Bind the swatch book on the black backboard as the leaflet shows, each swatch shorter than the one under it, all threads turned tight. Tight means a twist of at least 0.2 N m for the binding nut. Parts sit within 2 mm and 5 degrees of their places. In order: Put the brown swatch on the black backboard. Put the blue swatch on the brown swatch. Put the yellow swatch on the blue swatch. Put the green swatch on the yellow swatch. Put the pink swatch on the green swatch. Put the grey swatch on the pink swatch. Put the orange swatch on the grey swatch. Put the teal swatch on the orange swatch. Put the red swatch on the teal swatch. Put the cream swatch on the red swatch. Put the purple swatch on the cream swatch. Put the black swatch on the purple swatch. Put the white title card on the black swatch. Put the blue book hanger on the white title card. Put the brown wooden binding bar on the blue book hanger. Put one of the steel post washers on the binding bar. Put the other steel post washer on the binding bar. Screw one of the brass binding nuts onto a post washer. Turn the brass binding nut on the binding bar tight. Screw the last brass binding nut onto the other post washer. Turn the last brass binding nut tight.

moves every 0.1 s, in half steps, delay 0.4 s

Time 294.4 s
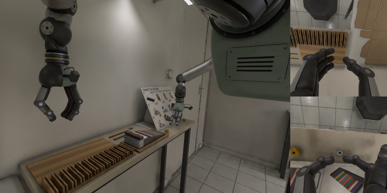C508 R562576505501600500450501413018t500481629i523603629m500517631r477601631e619462483 L435527353501600500438500422021t500520644i523481647m500481647r477482646e451433285

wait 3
R501500497
R501504497
R501506497499500503500
R502508496
R503508493
R501508494
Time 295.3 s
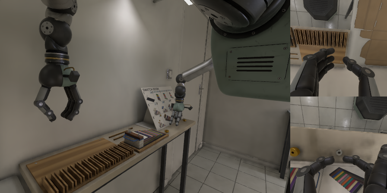C508 R562576505501600500450501413018t500481629i523603629m500517631r477601631e619462483 L435527353501600500438500422021t500520644i523481647m500481647r477482646e451433285

R499510496500498500500
R501510497
R502508499
R502508499
R501510497
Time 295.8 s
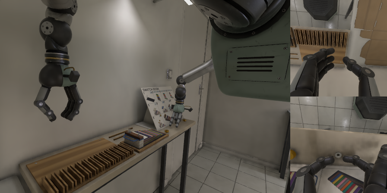C508 R562579504500600500450500413018t500481629i523603629m500517631r477601631e619463483 L435527353501600500438500422021t500520644i523481647m500481647r477482646e451433285

R502510499
R502508499
R501498497
Rm500501501
hold
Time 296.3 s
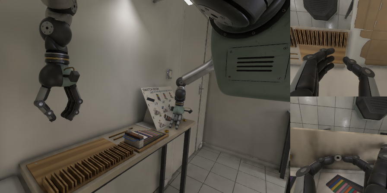C508 R562582504500600500451500413018t500481629i523603629m500517631r477601631e617465483 L435527353501600500438500422021t500520644i523481647m500481647r477482646e451433285

hold
R502498499
hold
Rt500499500
R502500499
Rt500502500m500498500r500502498
Rt500505500m500495500
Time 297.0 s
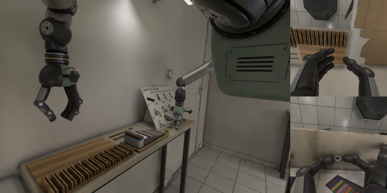C508 R562582504500600500451500413019t500481629i523603629m500517631r477601631e617465483 L435527353501600500438500422021t500520644i523481647m500481647r477482646e451433285

hold
Rm500495500
Rt500498500m500499500r500502498
Rt500501499i500499501m500496498r500501499
Rt500502498i500497503m500495497r500499501
Ri500495504r500498502
Rt500503499i500495504r500497502
hold
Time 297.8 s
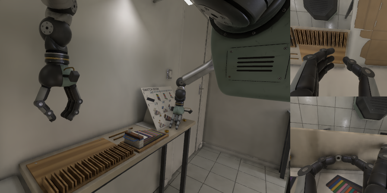C508 R562582504500600500451500413012t500484629i523603629m500514631r477600631e617465483 L435527353501600500438501422021t500520644i523481647m500481647r477482646e451433285

Ri500495504r500497502
R502498499i500494505m500495498r500494504
R502490499
R501478497t500505498i500494504m500493497r500494505
R494458492t500505497i500497502m500492496r500494504
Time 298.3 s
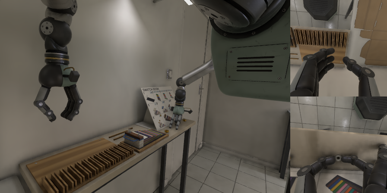C508 R562582504499600500451499413012t500484629i523599632m500513630r477598633e617465483 L435527353501600500438501422021t500520644i523481647m500481647r477482646e451433285

R488440482t500506497i500498502m500491496r500493504
R478422467i500494504m500490495r500493504
R471414457t500507496i500494504r500493504
R464416450i500498502r500494503
R461432442r500493503e475474502
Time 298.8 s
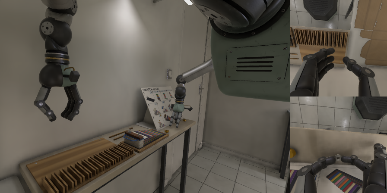C508 R561576503499600500451500413012t500484629i523592637m500513630r477591638e619463483 L435527353501600500438500422021t500520644i523481647m500481647r477482646e451433285

R450458430e456478506
R443482418i500501499r500496502e436490505
R438496411i500498501e426498504
R438498411e425500503
R438496411i500496502e420500499
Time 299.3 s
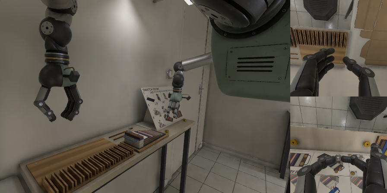C508 R551556490499600500451500413011t500484629i523588641m500513630r477581643e620456483 L435527353501600500438500422021t500520644i523481647m500481647r477482646e451433285

R438500411e411500493
R439500413i500496502e410502488
R439498413500500500500i500496502
R438498411
R439498413e404500468
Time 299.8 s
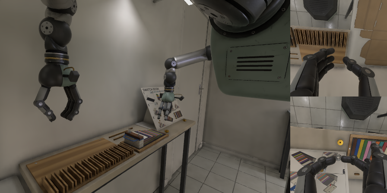C508 R533554466500600500451500413011t500484629i523585642m500513630r477578645e601454484 L435527353501600500438500422021t500520644i523481647m500481647r477482646e451432285

R438498411i500497501e401484460
R440498415e408488456
R439498413e412502451
R444498420i500498501e418506447
R452500429e428496447
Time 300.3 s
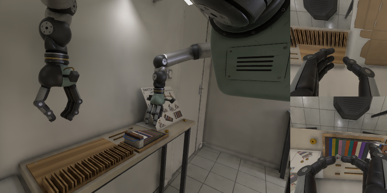C508 R516554443500600501450501413011t500484629i523581644m500513630r477578645e575455478 L435527353501600500438500422021t500520644i523481647m500481647r477482646e451433285

R461502442e442486453
R468502452e455492458
R472502459e461500464
R480502467
R484498477
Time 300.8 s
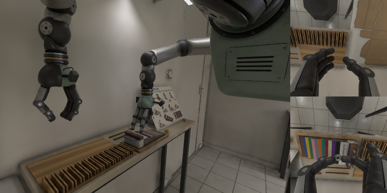C508 R500555421500600501450501413011t500484629i523578645m500513630r477578645e552453465 L435527353501600500438501422021t500520644i523481647m500481647r477482646e451433285

hold
R501498497
R503498501
hold
hold
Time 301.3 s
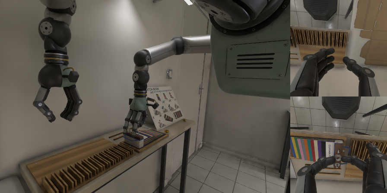C508 R493555412500600501451500413011t500484629i523577645m500513630r477578645e542452456 L435527353501600500438501422021t500520644i523481647m500481647r477482646e450432285

hold
R504500502
R507500503
hold
R503498501
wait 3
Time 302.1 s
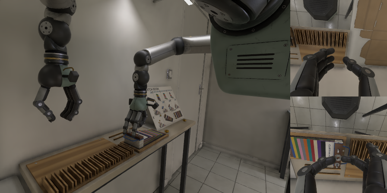C508 R493556412500600500451500413011t500484629i523577645m500513630r477578645e543452456 L435527353501600500438501422021t500520644i523481647m500481647r477482646e450432285

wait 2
R503508501
R503516501
R503520498499500498500
R502518499
R503512501
hold
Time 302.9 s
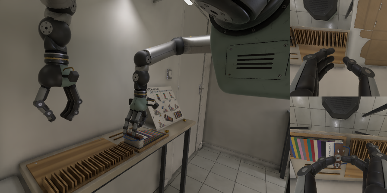C508 R493556412500600500451500413011t500484629i523577645m500513630r477578645e542453456 L435527353501600500438501422021t500520644i523481647m500481647r477482646e450432285

hold
hold
hold
R500502500499500503500
R500504500
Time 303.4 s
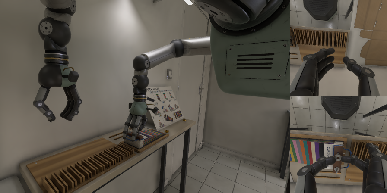C508 R493560412501600500451500413011t500484629i523577645m500513630r477578645e542455456 L435527353501600500438501422021t500520644i523481647m500481647r477482646e450432285

R503506501
R503506501
R504506499
R504504499
hold
hold
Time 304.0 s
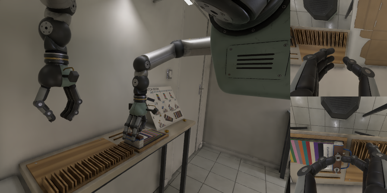C508 R493562412500600500451500413011t500484629i523577645m500513630r477578645e542456456 L435527353501600500438501422021t500520644i523481647m500481647r477482646e450432285

hold
R503504501
R503510501
R502512499
R503510501t500506497m500493497
Rt500502499m500497499
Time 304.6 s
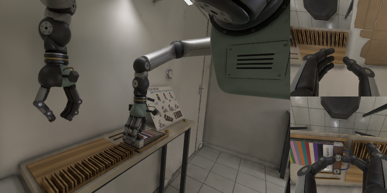C508 R493563412499600500451500413011t500484629i523577645m500513630r477578645e542457456 L435527353501600500438501422021t500520644i523481647m500481647r477482646e450432285

R503500501t500499500m500501500
hold
Rt500498500
Rt500497500i500506497m500503500r500506497
Rt500497500i500514492m500504500r500513493
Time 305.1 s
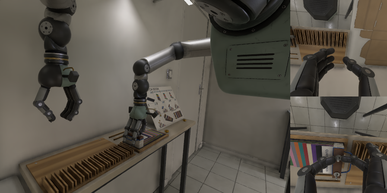C508 R493565412500600500451500413011t500484629i523577645m500513631r477578645e542459455 L435527353501600500438501422021t500520644i523481647m500481647r477482646e450432285

Ri500514492r500514492
Ri500514492r500517490
Ri500512492r500513491
Ri500510492r500510493
hold
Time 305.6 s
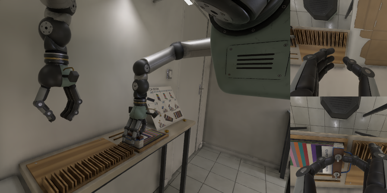C508 R493565412500600500451500413017t500481629i523585641m500516631r477585641e542459455 L435527353501600500438501422021t500520644i523481647m500481647r477482646e450432285

Ri500504496r500503497
Rr500501499
Ri500504496
R503496501
R503484501
R503468501
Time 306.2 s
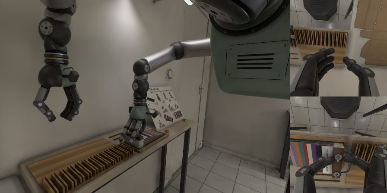C508 R493565412500600500451500413020t500480629i523598633m500518631r477602630e542459455 L435527353501600500438501422021t500520644i523481647m500481647r477482646e450432285

R503462501
R503466498i500504496
R503478501
hold
hold
Ri500504496
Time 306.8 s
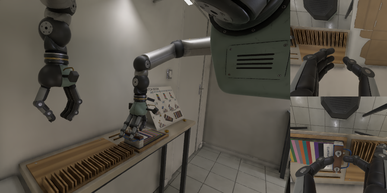C508 R493560412499600500451499413020t500480629i523598633m500518631r477602629e542456456 L435527353501600500438501422021t500520644i523481647m500481647r477482646e450432285

hold
Rt500494507m500507506
Rt500478515m500524515
Rt500457518m500543517
Rt500452511i500504497m500548510
Rt500465504
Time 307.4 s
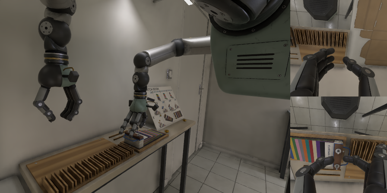C508 R493557412500600500451500413020t500480629i523597634m500518631r477602629e543454456 L435527353501600500438501422021t500520644i523481647m500481647r477482646e450432285

Rt500482498m500518497
Rt500490497i500504496m500506498
hold
R503498501500498500500t500498499m500499500
R507494507500492500500t500504499m500495500
